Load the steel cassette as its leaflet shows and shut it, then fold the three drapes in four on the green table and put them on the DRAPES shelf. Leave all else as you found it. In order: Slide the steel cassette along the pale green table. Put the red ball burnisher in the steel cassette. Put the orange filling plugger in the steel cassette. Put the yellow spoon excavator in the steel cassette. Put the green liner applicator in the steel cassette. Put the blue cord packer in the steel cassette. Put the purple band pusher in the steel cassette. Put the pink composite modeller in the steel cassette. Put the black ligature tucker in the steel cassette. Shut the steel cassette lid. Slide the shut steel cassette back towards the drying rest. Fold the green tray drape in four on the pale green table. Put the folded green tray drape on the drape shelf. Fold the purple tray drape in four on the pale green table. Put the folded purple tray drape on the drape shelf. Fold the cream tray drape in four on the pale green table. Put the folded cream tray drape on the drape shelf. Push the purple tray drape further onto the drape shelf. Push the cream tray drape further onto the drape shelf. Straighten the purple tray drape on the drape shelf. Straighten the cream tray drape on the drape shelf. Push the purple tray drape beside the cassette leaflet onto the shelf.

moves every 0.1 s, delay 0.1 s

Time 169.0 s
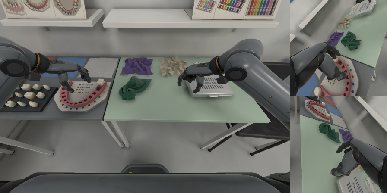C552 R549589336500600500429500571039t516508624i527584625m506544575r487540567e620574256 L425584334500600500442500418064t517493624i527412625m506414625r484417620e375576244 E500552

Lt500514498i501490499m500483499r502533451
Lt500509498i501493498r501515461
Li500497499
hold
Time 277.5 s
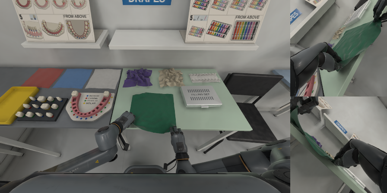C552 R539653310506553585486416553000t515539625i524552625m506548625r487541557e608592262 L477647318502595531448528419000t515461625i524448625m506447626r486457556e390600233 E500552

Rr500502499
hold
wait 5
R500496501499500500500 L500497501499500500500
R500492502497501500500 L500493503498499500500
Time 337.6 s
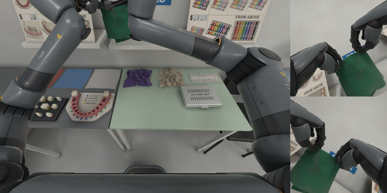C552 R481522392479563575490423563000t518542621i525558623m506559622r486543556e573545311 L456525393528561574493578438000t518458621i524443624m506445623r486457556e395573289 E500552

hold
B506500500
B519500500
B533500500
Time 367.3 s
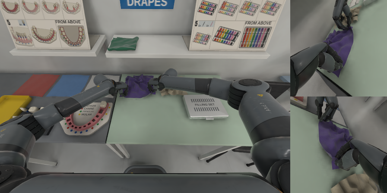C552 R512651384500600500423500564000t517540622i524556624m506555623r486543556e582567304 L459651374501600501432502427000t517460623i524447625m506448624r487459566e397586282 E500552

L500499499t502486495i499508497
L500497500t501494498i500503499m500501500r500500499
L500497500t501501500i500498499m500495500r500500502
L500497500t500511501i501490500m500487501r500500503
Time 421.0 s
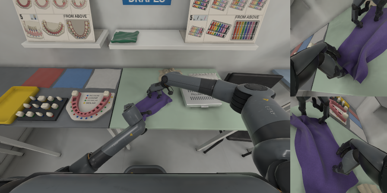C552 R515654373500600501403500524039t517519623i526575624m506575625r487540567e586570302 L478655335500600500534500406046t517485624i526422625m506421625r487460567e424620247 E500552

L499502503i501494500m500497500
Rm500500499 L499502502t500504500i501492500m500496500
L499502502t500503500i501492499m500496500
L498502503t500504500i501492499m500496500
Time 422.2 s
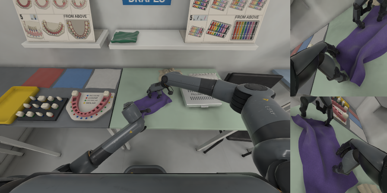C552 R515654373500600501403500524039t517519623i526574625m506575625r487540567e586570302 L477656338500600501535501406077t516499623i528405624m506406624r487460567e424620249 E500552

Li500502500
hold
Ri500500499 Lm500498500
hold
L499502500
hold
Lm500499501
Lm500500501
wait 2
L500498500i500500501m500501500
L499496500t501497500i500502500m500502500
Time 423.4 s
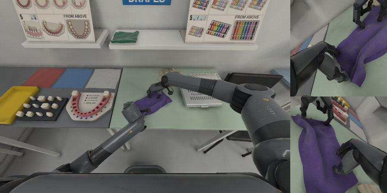C552 R515654373500600501403500524039t517519623i526574624m506575625r487540567e586570302 L477656338500600501534501406077t516500623i528408625m506405625r487460567e424620249 E500552

L499496502500500500500m500501500r500500499
L499497502501501500500t501493501i500504500m500502500r500499498
L499498502502501501500t500498500i500501500m500502500r500499500
L498499502502501501500t500496500i500504500m500505500
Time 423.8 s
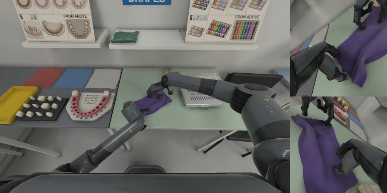C552 R515654372500600500403500524039t517519623i526574624m506575624r487540567e586570302 L476654338500600501534501406072t517496624i527410625m506407625r487460566e424620249 E500552

L498499502501502500500m500505500r500500501
L499498502501502500500t500496500i500504500m500505500
L499498502502502501500i500503500m500505500
L499498502502502501500t500497500m500501500
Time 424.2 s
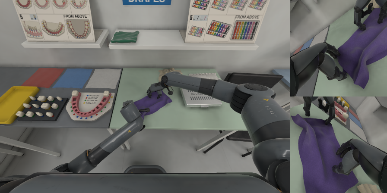C552 R515654372500600500403500524039t517519623i526574624m506575624r487540567e586570302 L476654339499600503532503405063t517493624i527414625m506412625r487459567e423619249 E500552

L498499502t500492500i500504500m500503500r500500498
L498499502501501500500t500497500i500504500m500505500r500501500
L499499502502502500500t500496500i500505500
L499499501502502501500t500501500i500501500m500501500r500500501
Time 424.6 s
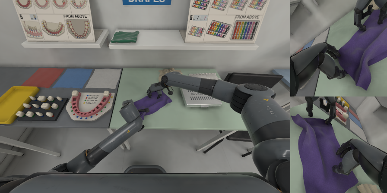C552 R515654372500600500403500524039t517519623i526574624m506575624r487540567e586570302 L475653340498600505529506405053t517487624i527418625m506416625r487460566e422619249 E500552

L499499501t500495500i500502500m500501500r500500499
Lt500499500i500501500m500502500r500499500
Lt500496500i500503500m500504500
Lt499501500i500501500m500502500r500500501
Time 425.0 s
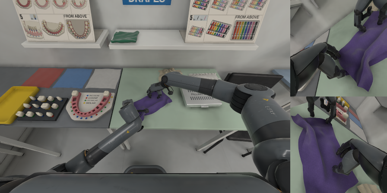C552 R515654372500600501403500524039t517519623i526574624m506575624r487540567e586570302 L474652341497600507528508404048t517484624i526421625m506419625r487460566e421619249 E500552

hold
Li500499500
Lt500501500
L501501500
L503504499
Rm500500501 L504505499501501499500
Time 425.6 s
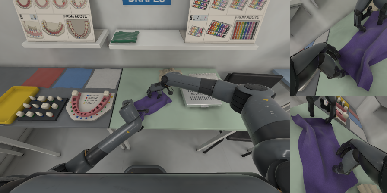C552 R515654372500600501403500524039t517519623i526574624m506575624r487540567e586570302 L475653341497600507528507404047t517485624i526421625m506421625r487460567e421619249 E500552

L503503499
hold
hold
hold
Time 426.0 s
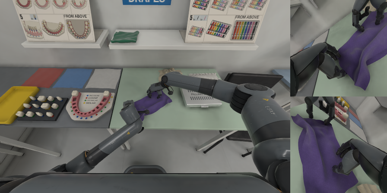C552 R515654372500600501403500524039t517519623i526574624m506574625r487540567e586570302 L476654340498600508527508404047t517485624i526421625m506421625r487460567e421619248 E500552

Rm500501500 L500501501
L500501501500499501500
L500501501
L500502501
L500502500
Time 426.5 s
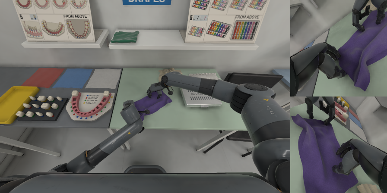C552 R515654372500600501403500524039t517519623i526574624m506575625r487540567e586570302 L476654341497600508528508404047t517485624i526421625m506421625r487460567e422619248 E500552

L500502500
hold
L500502500
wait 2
Lt500503500i500497500m500498500
L501502500t501504500
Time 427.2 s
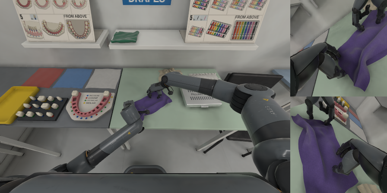C552 R515654373500600501403500524039t517519623i526574624m506575625r487540567e586570302 L476655341498600508528508404047t517485624i526421625m506421625r487460567e422619249 E500552

L501502499m500497500
L501502497t501507500i500497500m500497500
L501502497499499500500i500498500
L501503497t500509500i500496500m500496500
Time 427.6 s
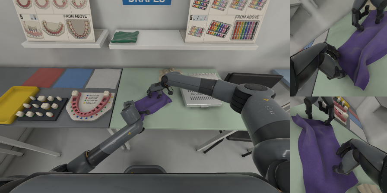C552 R515654372500600501403500524039t517519623i526574624m506575625r487540567e586570302 L476655340498600508528508404054t517488624i527418625m506418625r487460567e422619248 E500552

L501502497i500498500m500498500
L500502496499499500500t500510499i500495500m500495500
L500503497i500497500m500497500
L500502497t500509499i500495500m500495500
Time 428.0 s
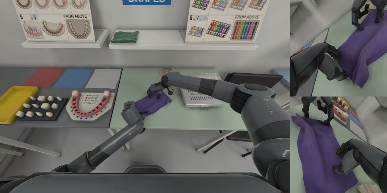C552 R515654372500600501403500524039t517519623i526574624m506575625r487540567e586570302 L476655339498600506529506405066t517496623i527414625m506414625r487460567e423619248 E500552

L500502497500499500500i500496500m500496500
L500502497t500507500i500495500m500495500
L501502497t500504500m500497500
hold
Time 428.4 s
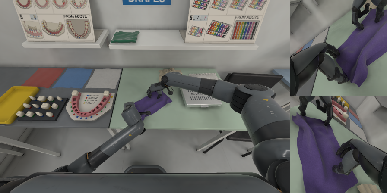C552 R515654372500600501403500524039t517519623i526574624m506575625r487540567e586570302 L477655338498600506530506405078t517503623i528409625m506408625r487460567e423620247 E500552

L500502499500500500500t501500500
Lt500493501i500502500m500502500r500500499
Lt500486502i500505501m500506500r500500497
Lt500484501i500506500
L500502500t501490501i500502500m500502499r500500499
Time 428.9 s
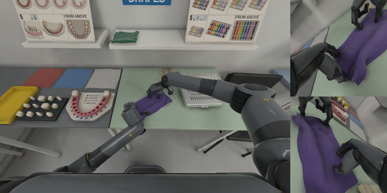C552 R515654373500600501403500524039t517519623i526574624m506575625r487540567e586570302 L477655337498600505530506405072t516499624i527411625m506411625r487460565e423620247 E500552

L500502500500500500500t501501500i500496500m500495500r500500501
L501502499t501509500i501491500m500490500r500500502
L501502498t500506499i500496499m500496500r500500502
L502502497t500510499i501494499m500494500
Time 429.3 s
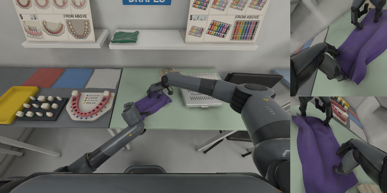C552 R515654372500600501403500524039t517519623i526574624m506574625r487540567e586570302 L477655337498600505530505405076t517499624i528406625m506406625r487460566e423620247 E500552

Lt500509499m500496500
L502502498500500500500t501512498i501494500m500493500
Lt501509498i500496500
L501501499
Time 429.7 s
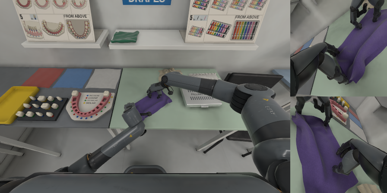C552 R515654372500600501403500524039t517519623i526574624m506575625r487540567e586570302 L478656336498600504530505405092t517509623i528400625m506400625r487460567e423620246 E500552

hold
Lt500501499
Lt500500499
Lt500499500
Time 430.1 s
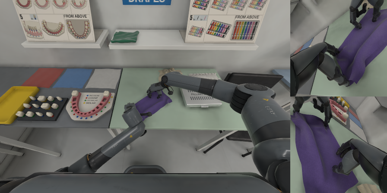C552 R515654372500600501403500524039t517519623i526574624m506575625r487540567e586570302 L478656335498600505530505405096t517512622i529399624m506399625r487460567e423620246 E500552

L500499500t500497501
L500498500t500494502
L500496501
L500493501t499498501
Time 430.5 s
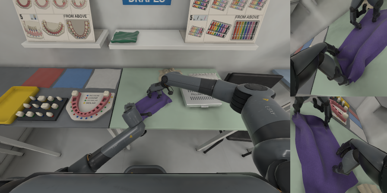C552 R515654372500600501403500524039t517519623i526574624m506575625r487540567e586570302 L478655335498600505530505405093t517508623i529399624m506399625r487460567e423620246 E500552

L500491500
L500490500
L500488500
L500487500
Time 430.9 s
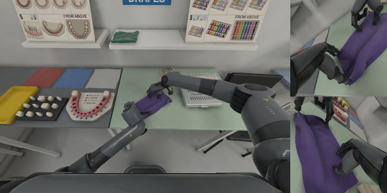C552 R515654372500600501403500524039t517519623i526574624m506575625r487540567e586570302 L478651335498600505530505405092t517508623i529399624m506399625r487460567e424620246 E500552

L500488500
L500490501
L500492500
L500494500
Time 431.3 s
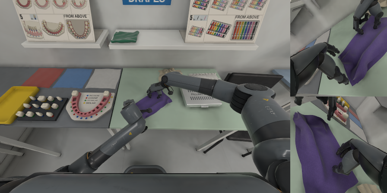C552 R515654372500600501403500524039t517519623i526574624m506575625r487540567e586570302 L478646336498600505530505405092t517508623i529399624m506399625r487460567e424620247 E500552

L500495500
hold
hold
R500496500 L499500501500501500500
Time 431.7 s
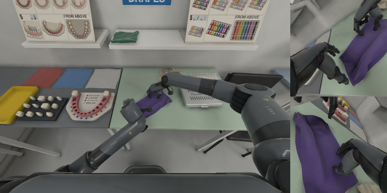C552 R515654372500600501403500524039t517519623i526574624m506575625r487540567e586570302 L478644335498600505530505405092t517508623i529399624m506399625r487460567e425620248 E500552

R500491500m500501500 L499500502500503499500t500499500i500501500m500501500
R500484500500501500500 L499499503499505499500
R500480499500503500500i500501500 L498499504499507499500t500498500i500502500m500502500
R503480496500508501500 L498498505500508499500m500502500
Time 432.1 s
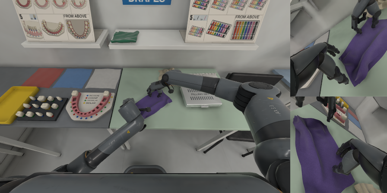C552 R515649372500600500403500526040t517519623i526574624m506575625r487540567e587568302 L478644336500600504525504403090t517507623i528400625m506399625r487460567e423620248 E500552

R504483493500513502500t500499500 L497498506500510498500t500497500i500503500m500503500
R505489491500516502500 L497498506499511498500t500495501m500502500
R505494489500516503500e517487491 L497498506499510498500t500491501i500504501m500504500r500500498e486494505
R505497489500516503500 L497498507499510498500t500498500i500501500m500501500r500500499
